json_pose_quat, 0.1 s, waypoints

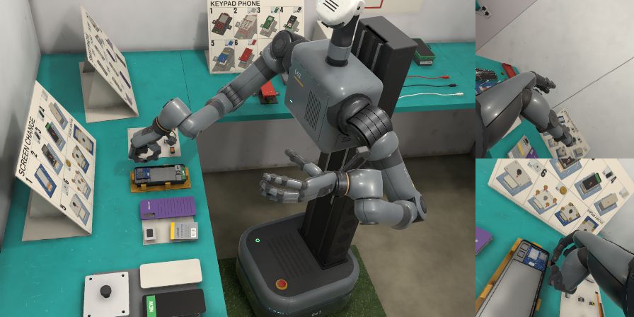R 609 -143 53, -2 -1 -100, 92 -38 -2, 1, tips 17 33 107, 25 56 109, 6 44 65, -13 41 58. L 393 318 380, 60 -79 10, -80 -61 -1, 96, tips 17 13 122, 29 -106 124, 6 -107 125, -18 -107 121. Base. Camera 855 1019 1164, -33 -66 -68, -92 39 7
{"right": {"position": [0.609, -0.143, 0.053], "rotation": [0.004, -0.831, -0.556, 0.010], "gripper": 0.001, "thumb": [0.017, 0.033, 0.107], "index": [0.025, 0.056, 0.109], "middle": [0.006, 0.044, 0.065], "ring": [-0.013, 0.041, 0.058]}, "left": {"position": [0.393, 0.318, 0.380], "rotation": [0.326, 0.601, -0.301, 0.664], "gripper": 0.096, "thumb": [0.017, 0.013, 0.122], "index": [0.029, -0.106, 0.124], "middle": [0.006, -0.107, 0.125], "ring": [-0.018, -0.107, 0.121]}, "base": [0.000, 0.000, 0.000]}

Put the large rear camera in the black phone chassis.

{"right": {"position": [0.622, -0.122, 0.051], "rotation": [0.012, -0.828, -0.560, 0.008], "gripper": 0.000, "thumb": [0.018, 0.036, 0.106], "index": [0.025, 0.053, 0.107], "middle": [0.006, 0.044, 0.066]}, "left": {"position": [0.392, 0.318, 0.380], "rotation": [0.326, 0.601, -0.302, 0.664]}, "base": [0.000, 0.000, -0.001]}
